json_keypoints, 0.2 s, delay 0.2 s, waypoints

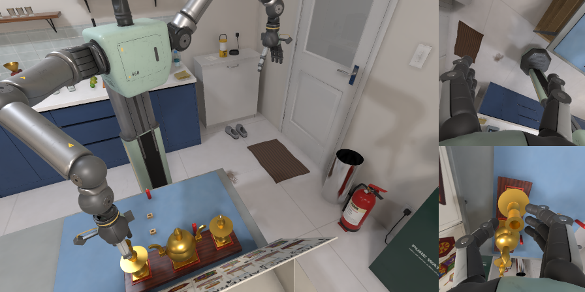R 566 -451 233, 0 0 -100, -98 21 0, 46, tips 0 -33 145, 23 31 147, 0 32 147, -23 31 147. L 455 471 517, 0 0 -100, 0 -100 0, 126, tips 0 76 145, 23 -74 147, 0 -74 147, -23 -74 147. Base. Camera 1035 -498 906, -54 56 -63, 74 68 -3
{"right": {"points": [565.5, -450.9, 353.1, 598.0, -457.7, 233.1, 533.1, -443.8, 233.1], "thumb": [0.0, -32.5, 144.9], "index": [23.0, 31.4, 146.6], "middle": [0.0, 31.6, 146.8], "ring": [-23.0, 30.8, 146.8]}, "left": {"points": [455.6, 470.9, 637.0, 455.4, 397.8, 517.1, 455.4, 543.9, 517.0], "thumb": [0.0, 75.7, 144.9], "index": [23.0, -74.1, 146.5], "middle": [0.0, -74.1, 146.5], "ring": [-23.0, -74.1, 146.5]}, "base": [0.0, 0.0, 0.000]}

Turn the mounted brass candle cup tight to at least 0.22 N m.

{"right": {"points": [565.7, -445.1, 351.1, 593.2, -437.5, 231.1, 538.4, -452.8, 231.1], "thumb": [0.0, -27.5, 144.9], "index": [23.0, 26.4, 146.6], "middle": [0.0, 26.4, 146.8], "ring": [-23.0, 25.7, 146.8]}, "left": {"points": [455.5, 471.2, 636.9, 455.3, 398.0, 517.0, 455.4, 544.1, 516.8]}, "base": [0.0, 0.3, 0.000]}
